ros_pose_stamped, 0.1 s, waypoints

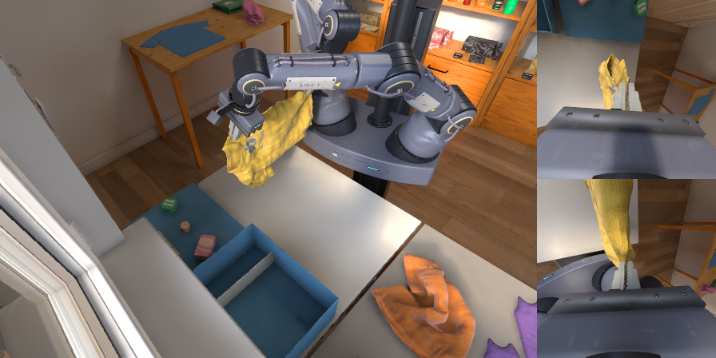R 217 -169 305, -9 -41 -91, -20 -88 42, 3. L 496 -235 306, -10 -41 -91, -21 -88 42, 4. Base. Camera 977 216 814, -55 -41 -72, -54 84 -6
right_pose: {position: {x: 0.2169, y: -0.1694, z: 0.3055}, orientation: {x: 0.970, y: -0.110, z: -0.024, w: 0.214}}
right_gripper: {position: 0.0031}
left_pose: {position: {x: 0.4956, y: -0.2347, z: 0.3060}, orientation: {x: 0.970, y: -0.115, z: -0.025, w: 0.213}}
left_gripper: {position: 0.0035}
base: {forward: 0.0000, left: 0.0000, turn_left: 0.000}

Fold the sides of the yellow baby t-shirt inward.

right_pose: {position: {x: 0.2167, y: -0.1685, z: 0.3071}, orientation: {x: 0.970, y: -0.111, z: -0.021, w: 0.213}}
right_gripper: {position: 0.0008}
left_pose: {position: {x: 0.4959, y: -0.2344, z: 0.3078}, orientation: {x: 0.970, y: -0.114, z: -0.025, w: 0.213}}
left_gripper: {position: 0.0017}
base: {forward: 0.0000, left: 0.0000, turn_left: 0.001}
